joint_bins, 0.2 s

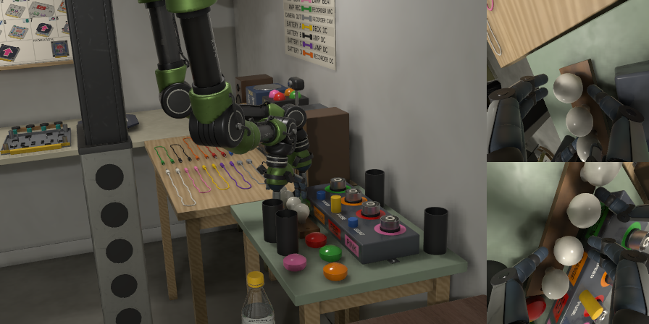R joints -47 5 75 3 -92 16, 393 95 60, 41 24 -88, 76 45 47, 60, tips 0 -39 145, 12 38 146, -12 38 147. L joints -4 -2 83 5 -70 157, 398 214 61, -42 21 -88, 79 -39 -47, 59, tips 0 39 146, 12 -38 146, -12 -38 146. Torso joints 815. Base. Camera -149 -1471 713, 24 92 -30, 96 -27 -6

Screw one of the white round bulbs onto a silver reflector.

128 128 128 128 128 128 119 128 129 128 128 126 128 128 125 128 128 128 128 128 128 128 119 128 126 128 128 130 128 128 130 128 128 128 128 128
